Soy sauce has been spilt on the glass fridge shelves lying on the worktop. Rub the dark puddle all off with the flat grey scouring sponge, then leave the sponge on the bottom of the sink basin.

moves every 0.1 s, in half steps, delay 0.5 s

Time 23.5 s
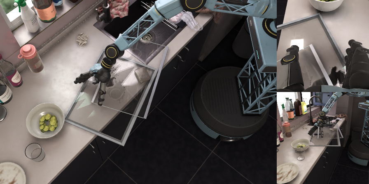C563 R444855427450573453433503574152t500407676i530590678m500590678r470595676e565736492

R543508476r500475509
R535508480r500474509
R525508486r500474509
R516508491r500474509
Rr500474508
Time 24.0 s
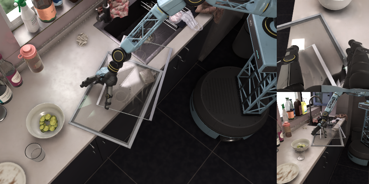C563 R453856422450572452432502573152t500407676i530590678m500590678r470600674e566732496

hold
hold
R508510493r500479506
hold
Rr500482506
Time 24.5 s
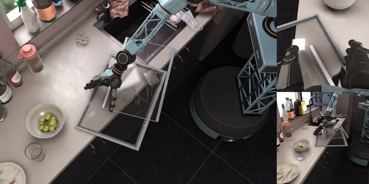C563 R458855419450573453433502574152t500407676i530590678m500590678r470592678e567729497

hold
Rr500485505
Rr500487504
Rr500488504
Rr500490503
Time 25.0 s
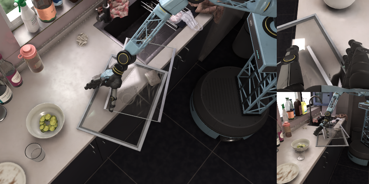C563 R458855419450573453433502575152t500407676i530590678m500590678r470586679e567728496

Rr500491503
Rr500492503
Rr500493502
Rr500494502
Rr500495502
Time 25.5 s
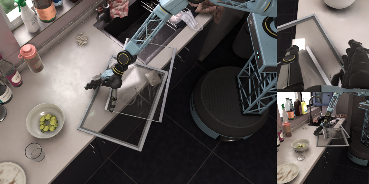C563 R459855419450573454434502575152t500407676i530590678m500590678r470585680e568728496

Rr500496501
Rr500497501
Rr500497501
Rr500498501
Rt500501500i500499500m500499500r500499500
